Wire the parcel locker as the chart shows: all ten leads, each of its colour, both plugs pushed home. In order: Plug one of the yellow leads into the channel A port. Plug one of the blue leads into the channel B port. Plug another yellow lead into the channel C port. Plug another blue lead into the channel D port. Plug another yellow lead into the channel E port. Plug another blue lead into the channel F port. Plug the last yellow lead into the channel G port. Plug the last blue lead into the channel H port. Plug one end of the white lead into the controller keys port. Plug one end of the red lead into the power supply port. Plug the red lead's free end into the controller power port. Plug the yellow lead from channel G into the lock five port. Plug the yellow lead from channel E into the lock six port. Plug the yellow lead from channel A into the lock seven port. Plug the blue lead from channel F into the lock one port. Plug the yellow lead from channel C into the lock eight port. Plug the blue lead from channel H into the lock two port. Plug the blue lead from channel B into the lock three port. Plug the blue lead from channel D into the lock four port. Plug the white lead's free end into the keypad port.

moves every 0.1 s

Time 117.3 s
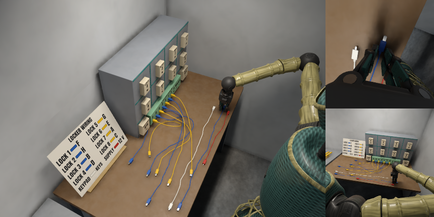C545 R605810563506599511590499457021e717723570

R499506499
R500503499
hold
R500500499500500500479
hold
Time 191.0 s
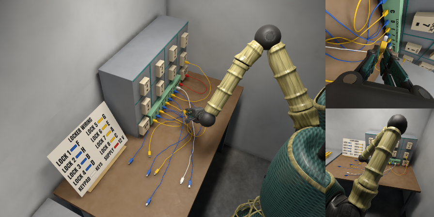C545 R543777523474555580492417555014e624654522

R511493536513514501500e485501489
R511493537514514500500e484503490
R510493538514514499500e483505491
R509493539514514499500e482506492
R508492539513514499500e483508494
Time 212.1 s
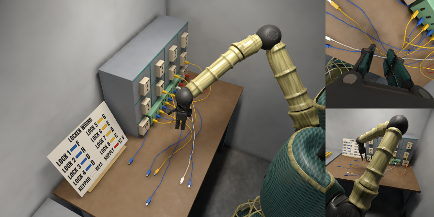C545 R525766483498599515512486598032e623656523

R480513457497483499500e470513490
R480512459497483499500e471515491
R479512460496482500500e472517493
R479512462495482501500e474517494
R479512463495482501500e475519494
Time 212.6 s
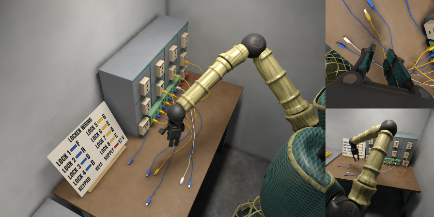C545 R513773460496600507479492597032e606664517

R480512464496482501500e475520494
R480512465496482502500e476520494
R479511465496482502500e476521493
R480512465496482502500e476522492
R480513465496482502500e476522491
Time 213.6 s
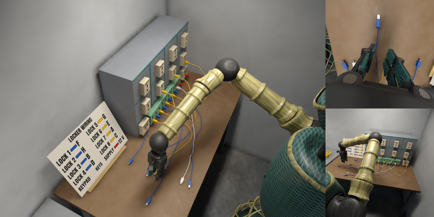C545 R492787419493599491421500562032e578688503

R486520466499486501500e478523479
R490522473499489501500e482520483
R494522480500492501500e486517486
R497519487500495501500
R498514492
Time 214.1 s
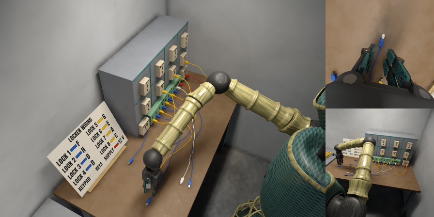C545 R487798406494599489411500546032e568699493

R500508496500499500500
hold
hold
R500499500
hold
hold
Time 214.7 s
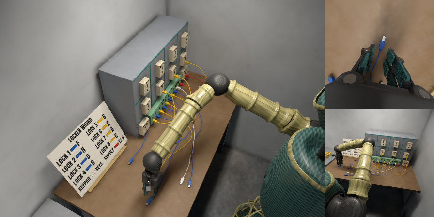C545 R487801404494599489411500545032e568700492

R500509500
R500519501
R499521501
R499516501e497511502
R500512500
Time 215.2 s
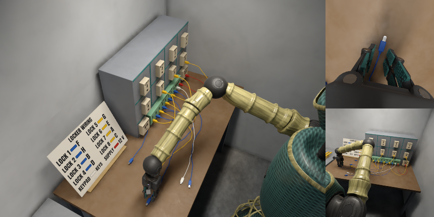C545 R487809405495599489411500545032e566704492

R501510500
R500506500
R500503500
R500501500
hold
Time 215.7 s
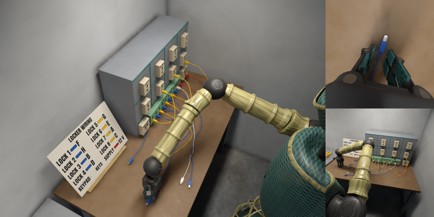C545 R487812405494599489411500545032e565706492

R500500499500499501468
hold
R500499500500500500500
hold
R500500500
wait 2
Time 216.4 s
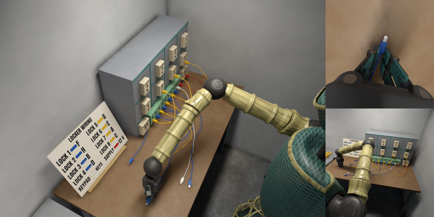C545 R487812405494599489410500544014e565706492

R501484502
R503469506501501502500e510480507
R509462518502502504500
R515466531503502505500
R517470540504503506500e531464528
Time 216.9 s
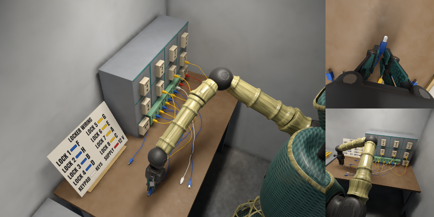C545 R490797413488599492412493546014e573693498

R519475544504503507500e533467529
R519477546505503508500e535467527
R518479548506503508500e536468524
R517480548506503508500e536470521
R517480548507503507500e537471519
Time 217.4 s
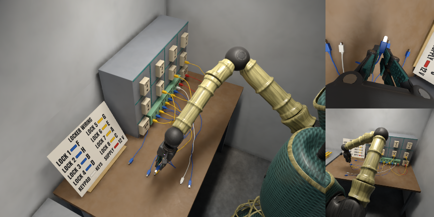C545 R500785438472596501417475550014e593675513

R517480548507504508500e537473516
R517481548508504508500e537474515
R517481549508504508500e537476513
R516482549508505508500e536478511
R516482548509506509500e535480509
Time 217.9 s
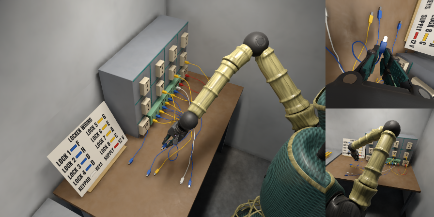C545 R509774465458589517426456551014e614662522

R517482548510506509500e534482508
R517482548510506508500e532484507
R517483548510508508500e530486507
R518484548511509508500e528488505
R519484547511509507500e526490504
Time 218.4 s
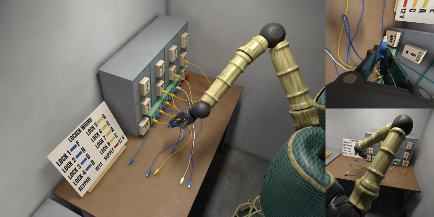C545 R519765492447576537442435549014e632654527

R520483547511510507500e524491504
R520483546511511507500e521492502
R520484545512511507500e518493501
R520484545512512507500e515494500
R521485545512513506500e512494499
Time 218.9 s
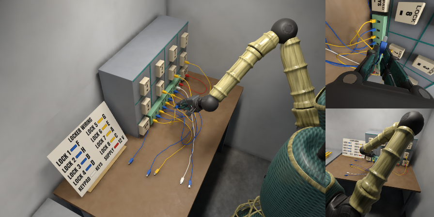C545 R530756517447559561461419544014e645650530

R522485544512513506500e510495498
R522486543511514505500e507496498
R522486543511515505500e505496498
R521486543511515504500e503497497
R522486543511515504500e502497498
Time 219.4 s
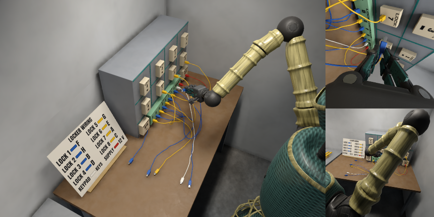C545 R542748542460540583480408535014e651648530

R523486543511515504500e501498498
R523486543510515503500e499499499
R522486544510516503500e498500500
R522486544509516502500e497501500
R522487544509516502500e497502501
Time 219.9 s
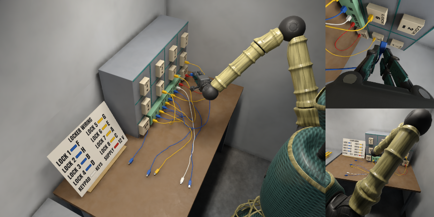C545 R555741566483522596494403521014e652648530

R521486545508516502500e497504502
R520487547508515501500e496505504
R519487548507515500500e495506505
R516488549507515500500e493508506
R511490550506514500500e489511507
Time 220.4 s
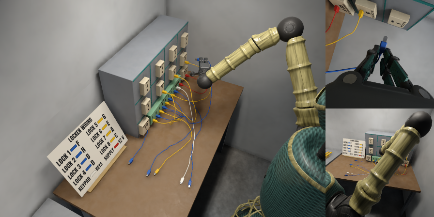C545 R565734592511509599500400509014e651651533

R503493552505513500500e482514508
R495496552505511499500e476518509
R487498547504509499500e472520509
R483500542503507499500e472521508
R481500533502505499500e474519505
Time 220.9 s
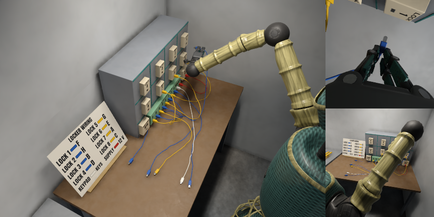C545 R562732619530501595501400501014e639660538

R480499524502503499500e477516503
R481499514
R485499508
R491499503
hold
